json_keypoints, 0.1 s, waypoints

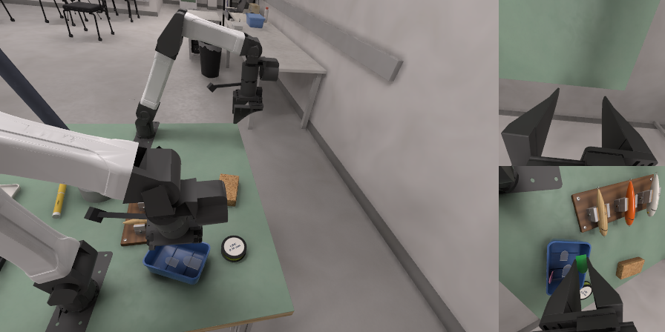R 212 -218 93, 1 38 -92, -6 92 38, 17. L 398 292 109, 3 -2 -100, 0 100 -2, 75. Camera 325 -536 567, 14 75 -64, 99 -9 11
{"right": {"points": [211.2, -263.8, 204.0, 213.3, -235.3, 86.0, 211.2, -200.9, 100.2]}, "left": {"points": [394.9, 294.8, 228.8, 397.7, 339.7, 107.8, 398.0, 244.7, 109.9]}}

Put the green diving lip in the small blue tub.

{"right": {"points": [211.7, -264.7, 204.1, 213.8, -234.7, 86.6, 211.3, -202.2, 100.1]}}
